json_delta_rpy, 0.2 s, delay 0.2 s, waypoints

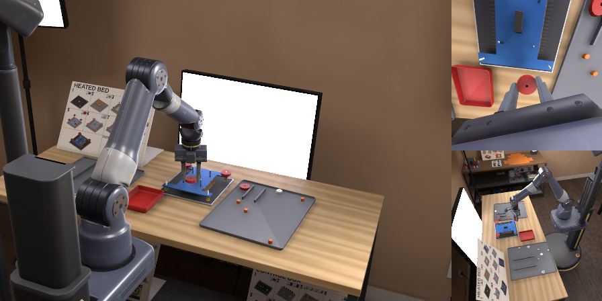R 548 -31 101, 0 0 -100, 39 -92 0, 38. Base. Camera -966 -744 976, 85 33 -42, 37 -93 3

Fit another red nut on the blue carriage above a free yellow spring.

{"arm": {"position": {"x": 20.8, "y": 84.3, "z": -0.6}, "rotation": {"roll": 0.2, "pitch": 0.1, "yaw": 16.3}, "grip": 0.25}, "base": {"forward": 0.6, "left": 0.0, "turn_left": 0.0}}
